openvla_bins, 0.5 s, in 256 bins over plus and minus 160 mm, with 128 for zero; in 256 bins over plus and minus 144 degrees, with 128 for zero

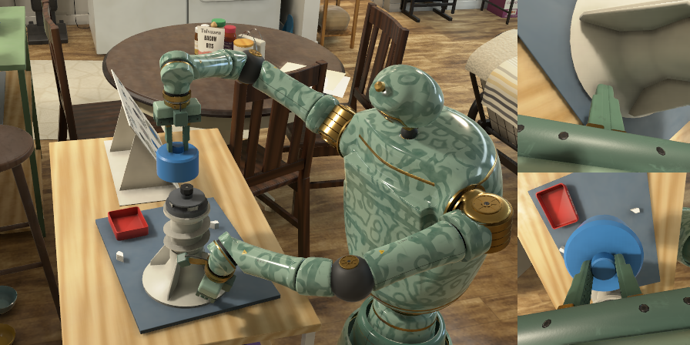R -207 -68 1716, -5 86 51, 94 -13 31, 30. L -128 294 1634, -28 57 77, 32 -70 63, 0. Base. Camera 1126, 5 -86 -51

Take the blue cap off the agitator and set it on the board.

111 182 222 125 173 155 49 128 128 128 128 128 128 0 128 128 128
